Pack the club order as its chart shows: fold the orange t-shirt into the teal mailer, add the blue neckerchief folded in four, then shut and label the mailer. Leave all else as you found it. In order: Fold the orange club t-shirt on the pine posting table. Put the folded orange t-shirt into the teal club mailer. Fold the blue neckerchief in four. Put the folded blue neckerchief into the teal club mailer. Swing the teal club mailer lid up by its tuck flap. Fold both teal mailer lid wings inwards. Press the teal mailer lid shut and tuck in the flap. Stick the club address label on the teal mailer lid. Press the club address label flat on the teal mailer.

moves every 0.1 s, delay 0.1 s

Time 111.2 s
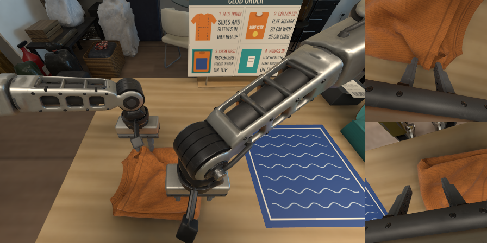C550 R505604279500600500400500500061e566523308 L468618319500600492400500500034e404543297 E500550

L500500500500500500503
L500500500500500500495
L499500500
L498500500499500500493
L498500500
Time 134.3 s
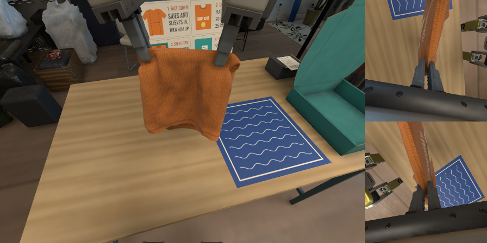C550 R516543323486599503517500599008e587515299 L482543328522597496484500401008e408505295 E500550

B480501452
R499500501 B486500465
L498500501 B492500480
B498500492
R498500501 L498500500 B501500494
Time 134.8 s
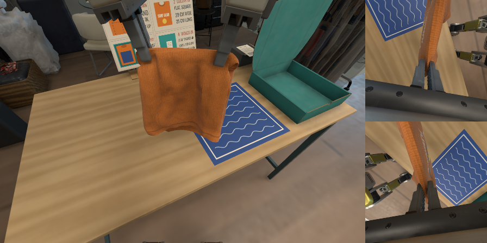C550 R516543323486599503516499599008e587515299 L482543328522598497484500401007e408505295 E500550

B502500486
B501500475
R502500499 L502500500 B501500466
B502500458
B502500451
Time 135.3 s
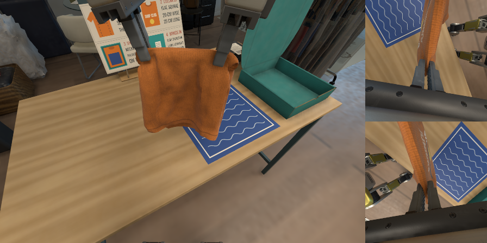C550 R516543323486599503516500599008e589514298 L481543328522597497484500401007e409505297 E500550

B502500444
B503500438
R501499500 B503500433
B503500429
B504499425
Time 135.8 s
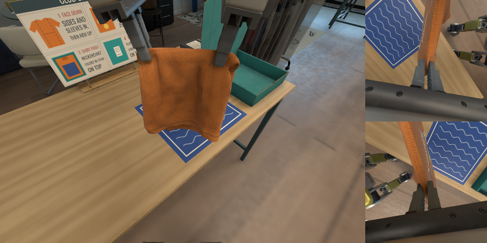C550 R516543323486599503516500599008e588515299 L482543328522597496484500401007e408505295 E500550

B504499422
L501500500 B504500420
B503500420
R500500499 B503500420
B504500421
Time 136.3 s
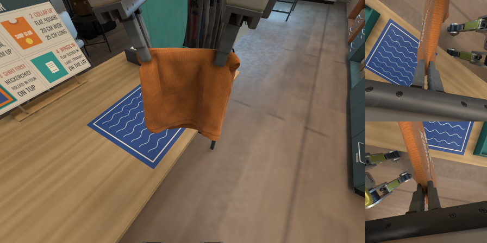C550 R517543323486599503516500599008e588514299 L482543328522597496484500401007e408505295 E500550

B504500423
B504499427
B503499431
B503500436
B502500442
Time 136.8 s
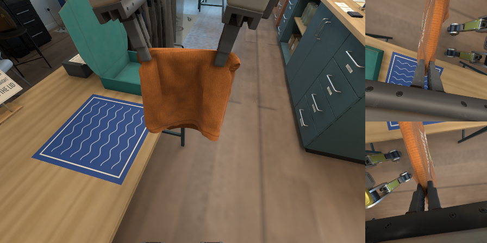C550 R517543323486599503516500599008e588515299 L482543328522597496484500401007e408505295 E500550

B502500448
R499500500 B502500455
B502500463
L499500500 B502500472
B501500480
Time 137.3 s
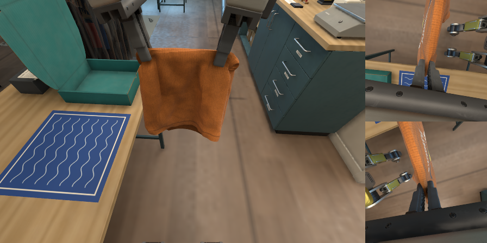C550 R516543323486599503516500599008e588515298 L482543328522597497484500401007e409505297 E500550

L499500500 B500500488
R499499500 B502500496
L499500500 B509500500
L499500501 B519500501
B531500501
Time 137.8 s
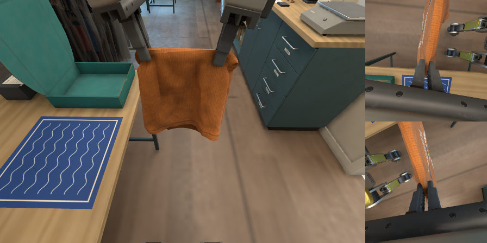C550 R516543324486599503516499599008e587514301 L481543328522597497484500401007e408505296 E500550

B541500500
B550500500
B556500500
B561500500
B564500500
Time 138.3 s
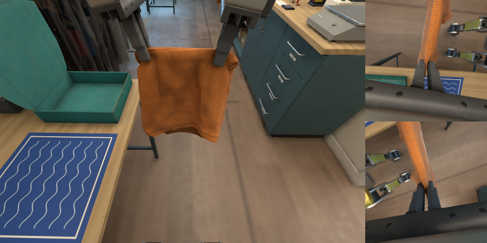C550 R516543323486599503516499599008e587514299 L481543328522597497484500401007e408505295 E500550

B565500501
B564500501
B560500500
R500500499 B554500500
B547500501
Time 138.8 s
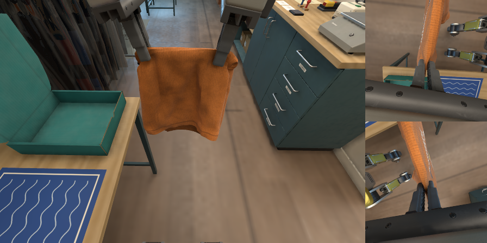C550 R516543323486599503516500599008e587514299 L481543328522597496484500401007e408505295 E500550

B539500501
B529500500
B518500500
hold
B502500508
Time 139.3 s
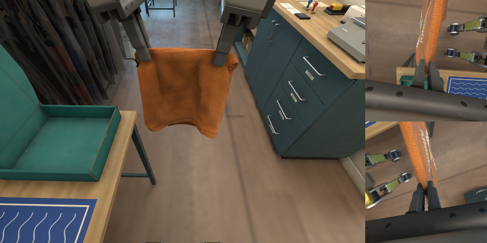C550 R516543323486599502516500599008e587514299 L481543328522597496484500401007e408505295 E500550

B503500522
R499500501 B506500538
L498501501 B509501551
L498500500 B512501560
R498500500 B513501566
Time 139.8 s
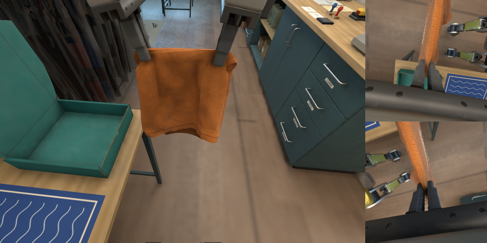C550 R516543323486599503516500599008e587514299 L481543328522597497484500401007e407505295 E500550

B512501569
B512500568
B511500563
B510501555
B507501543
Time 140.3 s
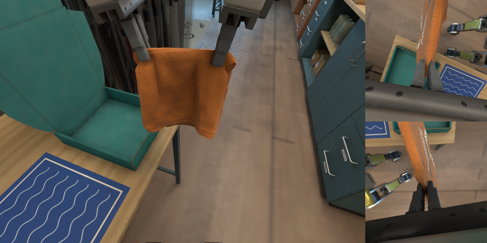C550 R516543324486599503517500599008e585514302 L481543328522597497484500401007e406505294 E500550

B505500528
R502499499 B502500512
L502500500 B500500503
B500500501
R500500499 B501500503
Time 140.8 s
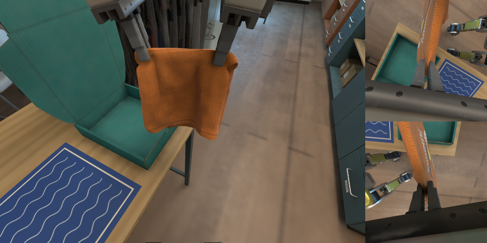C550 R516543323486599503517500599008e587514299 L481543328522597496483500401007e407505295 E500550

L500500500 B501500505
B501500506
B501500508
B502500509
B502500510
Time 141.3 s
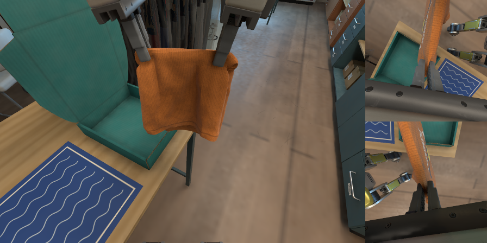C550 R516543323486599503517500599008e587514299 L481543328522597497484500401007e408505295 E500550

B502500511
B502500513
B502500514
B503500515
B503500515
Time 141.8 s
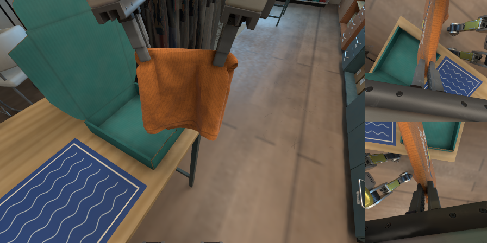C550 R516543323486599503517500599008e587514300 L481543328522597497483500401007e407505295 E500550

B503500516
B503500516
B503500517
B503500517
B503500517
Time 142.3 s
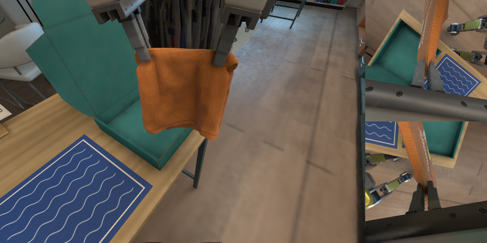C550 R516543323486599503517500599008e587514299 L481543328522597497484500401007e408505295 E500550

B503500517
B503500518
B503500517
B503500516
B503500516
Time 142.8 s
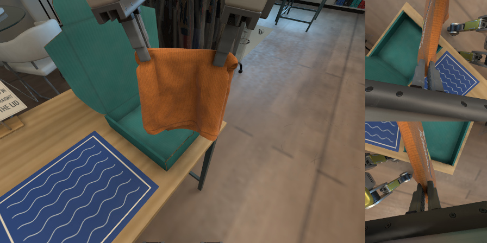C550 R516543323486599503517500599008e587514300 L481543328522597497484500401007e407505295 E500550

B502500516
B502500515
B502500514
B503500512
B502500511
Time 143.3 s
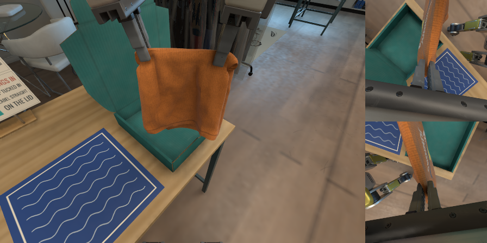C550 R516543323486599503517500599008e587514299 L481543328522597497484500401007e408505295 E500550

B502500511
B502500510
B502500508
B501500506
B500500505
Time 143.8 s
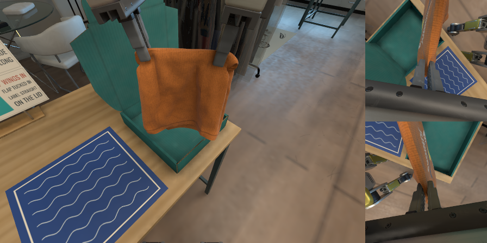C550 R516543323486599503517500599008e587514299 L481543328522597497484500401007e408505295 E500550

B500500503
B501500502
hold
hold
hold
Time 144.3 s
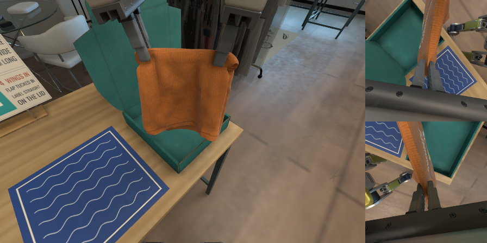C550 R516543323486599503517500599008e587514299 L481543328522597497484500401007e408505295 E500550

hold
hold
hold
hold
hold
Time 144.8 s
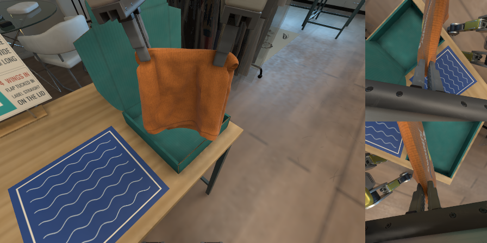C550 R516543323486599503517500599008e587514299 L481543328522597497484500401007e408505295 E500550

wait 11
E506494
E516483
E522477
E518482
hold
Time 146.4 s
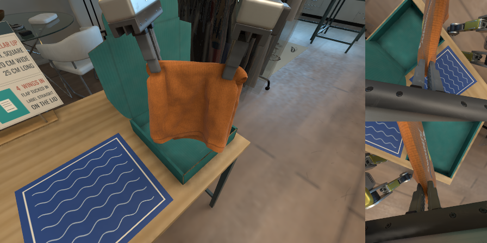C546 R522544321486599504523500597008e591516293 L487545328522597495477500403007e412507300 E504546

hold
hold
hold
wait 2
R499500508502496500500 L499500503502496500500
R497499516503492500500 L498499506503492500500
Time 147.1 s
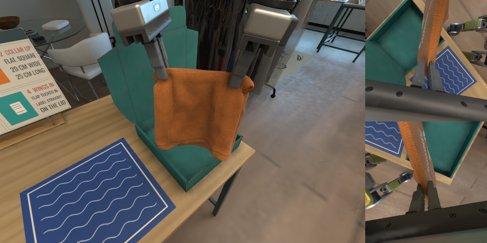C545 R524545321486599504524499597008e593516290 L490545328522597495476501403007e413507302 E505545

R496499519504490500500 L497499508504490500500
R496500520504490500500 L497499508504490500500
R497500519504490500500 L497499507504490500500
R496499519504490500500 L497499507504490500500
R496499519504490500500 L497499507504490500500
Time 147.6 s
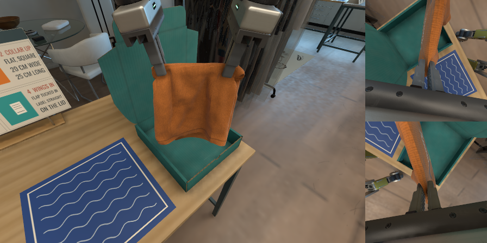C545 R522544331485599508506492600008e589517293 L488544332522597507494508400007e412506300 E505545

R496499519504490500500 L497499507504490500500
R497499519504490500500 L497498508504490500500
R497499519504490500500 L497498507504491500500
R496499519504491500500 L496499507504491500500
R496499519504491500500 L496499507504490500500e499494497
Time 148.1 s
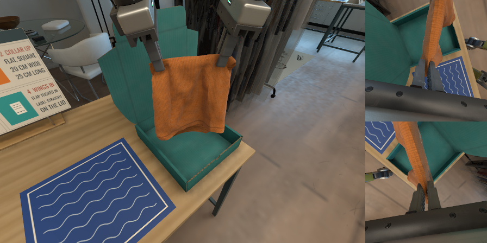C545 R520544341484598512489486598008e584517295 L487544336520597517511515402007e410504299 E505545

R496499519504490500500 L497499507504490500500e500493497
R496500519505490501500 L497499507504491500500
R494501518505491502500 L496501508504491501500
R492501518505492502500 L495501509505491502500
R490501518506492503500 L495501509505492503500
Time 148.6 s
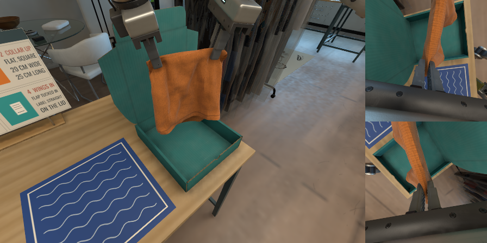C545 R518544352480597516472478593007e579517297 L485544340515595527528522407007e410502298 E505545

R490502517506492503500 L495502509505492503500
R490502517506492503500 L495502509506492503500
R490502518506492503500 L495502509506492503500
R490501518506492503500 L495502509506492503500
R490502517506492503500 L495501509506492503500
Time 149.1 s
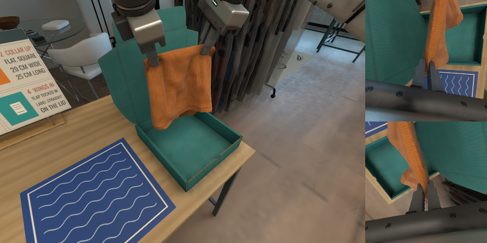C545 R512545362471593523458466584007e574519299 L482545346504592540542535416007e412500298 E505545

R490502517506492503500 L495501508505491502500
R490501518506492503500 L495502508505491502500
R490501518506492503500 L495502509506492503500
R490502517505492502500 L495502509505493503500
R491504513504495502500 L494503508504496503500e504496499
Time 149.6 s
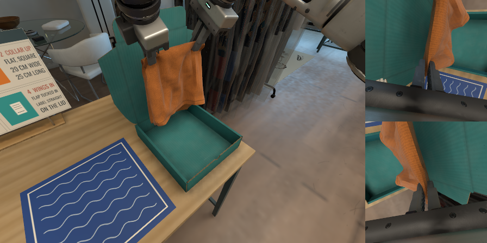C545 R507546371463589528449456573007e568521301 L479546350493587548552544427007e415499299 E505545

R492506510504499503500 L493506508504498503500
R493507509504500503500 L493507508504500502500
R493506509504500502500 L493507508503500502500
R492507508503500502500 L492507509503500502500
R492507508503500503500 L492507509503500502500
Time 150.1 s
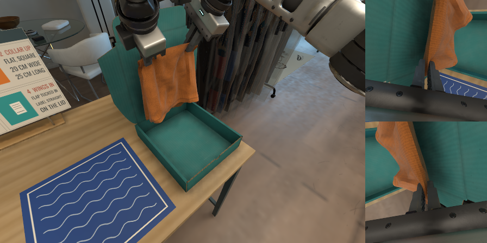C545 R502549377458585532448448568007e563523302 L475549354487583554552552432007e415499299 E505545

R493507509504500503500 L493507508503500503500
R494507508503500502500 L494507508503500503500
R496509505502500501500 L496509505
R498511502 L498512502
R500512500 L499513500
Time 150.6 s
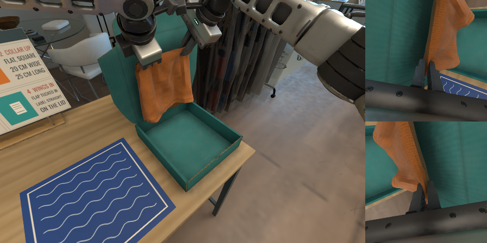C545 R499554381454581536450443565007e561527303 L472554359484580558550557435007e415501300 E505545

R500513500 L500512500
R500513500 L500512500
R500512501 L500513500
R500512501 L499513501
R500512500 L499511501
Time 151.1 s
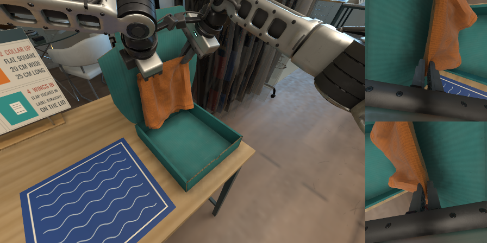C545 R498561382454581537450443565007e562531303 L472561359484580558550557435007e414504301 E505545

R500507500 L500507500
hold
hold
hold
hold
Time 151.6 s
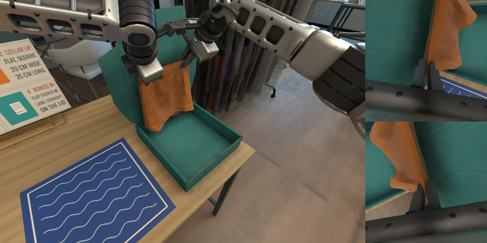C545 R498563382454581537450443565007e563532303 L471563359484580558550557435007e414506302 E505545

hold
hold
hold
hold
hold
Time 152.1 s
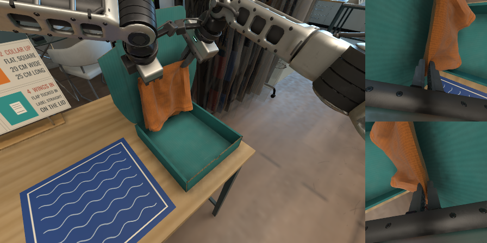C545 R498563382454581536450443565007e563532303 L471563359484580558550557435007e414506302 E505545

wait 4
R500501500 L500501500
R500505500501500501500 L499505500501500500500
R499510500 L499510500502500501500
R499513501501500501500 L499513500502500502500e503501502
R499512501502500502500 L499513501502500502500
R500512500502500502500 L499512501502500501500
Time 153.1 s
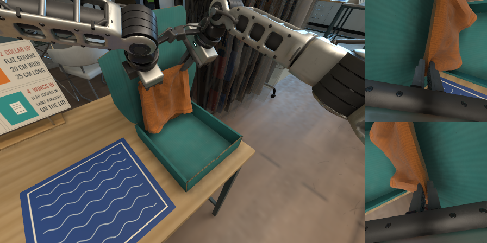C545 R498567382453580537451441564007e564535302 L471567359482578559549559436007e415507302 E505545

R500513500502500501500 L500513499502500501500
R503514496502500501500 L503513496502500501500
R506515492502500502500 L507514492502500501500
R509514490502500502500 L508515490502500502500
R509515489502500501500 L508515490
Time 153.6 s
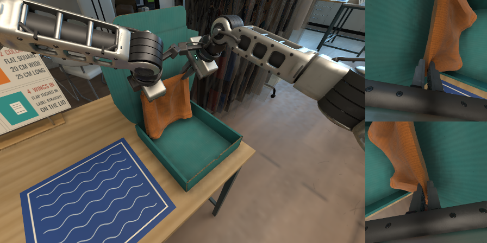C545 R499575380451577541452437562007e570541301 L472575358481576562548563438007e417510305 E505545

R510514488502500501500 L511513488501500501500
R513512486501500502500 L513512485502500501500
R514512484501500502500 L514512484502500502500
R513512484502500501500 L513512484e518504506
R512512485 L512512485501500501500e516503505
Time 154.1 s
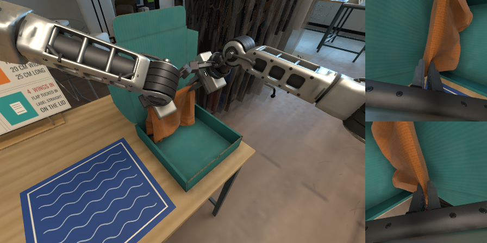C545 R505582373449574543454434560007e582547296 L478582350479573565546566440007e424513308 E505545

R511511487 L511512486e515506505
R511513487 L511513487e514506504
R510512488 L510511488e511507504
R506507493 L506506493e508504502
R502502498 L502502498
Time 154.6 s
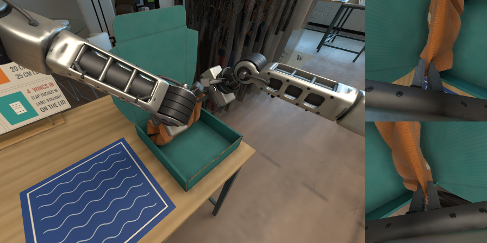C545 R511588366449574544455433559007e591550291 L484588344478572565545567441007e432516311 E505545

hold
hold
R500499500
hold
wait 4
R504501495 L504501495
